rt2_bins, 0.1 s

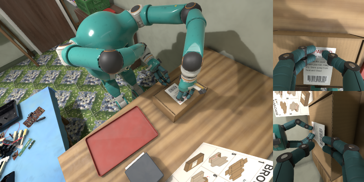R 463 95 937, 91 -3 -42, -42 1 -91, 16, tips 0 -17 145, 12 16 147, -12 16 146. L 587 94 920, 3 -1 -100, -1 -100 1, 13, tips 0 16 145, 12 -14 146, -12 -13 146. Base. Camera 778 -247 1523, -53 25 -81, 61 78 -16

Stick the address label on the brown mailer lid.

0 128 128 128 128 128 128 223 128 128 128 128 128 128 128 128 128 128 128 128 128 128 128 217 128 128 128 128 128 128 128 128 128 128 128 128
